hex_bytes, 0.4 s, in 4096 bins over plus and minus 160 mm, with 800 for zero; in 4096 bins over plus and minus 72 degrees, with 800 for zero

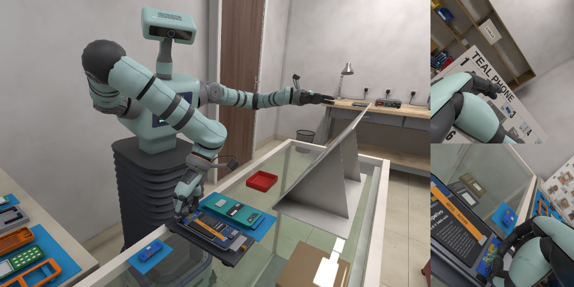R -61 363 479, 0 100 0, -64 0 -77, 0, tips 15 29 90, 16 46 91, 5 37 54. L 362 116 826, -35 -17 -92, -91 -16 38, 81, tips 13 10 103, 18 -89 104, 3 -89 105. Base. Camera 393, 1 34 94, 100 -2 0

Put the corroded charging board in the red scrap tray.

7F47FB763800800800FFF8008008007F97F280380080D7F9800800800800800800000800800800800800800800800800800800800
